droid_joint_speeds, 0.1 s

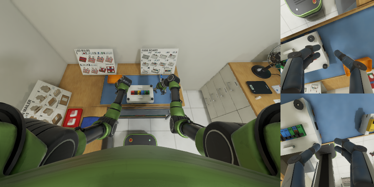R joints 4 12 78 40 -88 93, 548 -184 163, -1 1 -100, -14 -99 -1, 36, tips 0 -27 145, 12 26 146, -12 26 146. L joints -14 11 79 -40 -84 -98, 550 175 163, 0 0 -100, 41 91 0, 35, tips 0 27 145, 12 -25 146, -12 -25 146. Torso joints 841. Base. Head 0 63. Camera 98 0 1027, 45 0 -89, 0 -100 0

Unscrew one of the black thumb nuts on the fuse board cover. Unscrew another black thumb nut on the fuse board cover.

[-0.19, -0.25, 0.28, -0.19, 0.59, 0.79, 0.71, 0.000, 0.000, 0.000, 0.000, 0.000, 0.000, 0.000, 0.000, 0.000, -0.06, -0.23, 0.24, 0.19, 0.52, -0.73, 0.71, 0.000, 0.000, 0.000, 0.000, 0.000, 0.000, 0.000, 0.000, 0.000, 0.000, 0.000, 0.000, 0.00, 0.00, 0.00]
